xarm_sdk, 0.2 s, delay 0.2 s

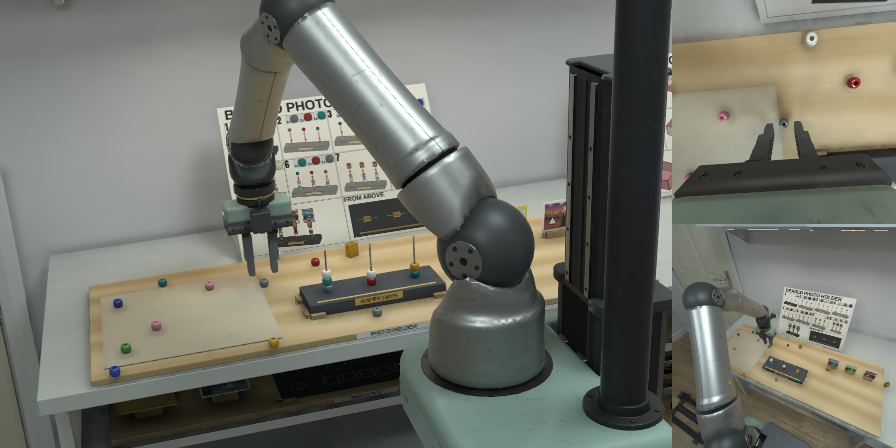R 259 -486 50, 0 0 -100, -100 -3 0, 28. Base. Camera 416 990 682, -18 -92 -36, -97 22 -6
arm.set_servo_cartesian([259.3, -485.5, 49.9, 180.0, 0.1, -88.1])
arm.set_gripper_position(218)
base.move(0.0, 0.0, 0.0)

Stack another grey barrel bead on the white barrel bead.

arm.set_servo_cartesian([259.7, -485.5, 26.1, 180.0, 0.1, -88.0])
arm.set_gripper_position(164)
